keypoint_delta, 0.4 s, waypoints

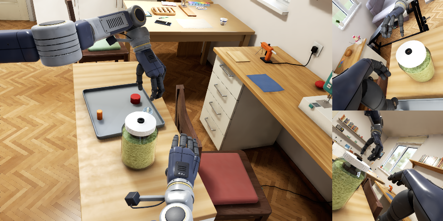R 94 557 497, 8 68 73, 7 -73 68, 96, tips 15 -12 123, 21 106 124, 4 106 125, -13 107 122, -28 104 102. L -2 503 733, -1 100 -1, -71 0 70, 51, tips 15 -14 124, 24 -80 125, 6 -80 125, -10 -40 66, -21 -39 59. Base. Camera 1581, 8 62 78, 99 -12 0

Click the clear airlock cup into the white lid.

R500500500 L505606578481500475524500531t500501500i500499500m500499500r500499500l500500501
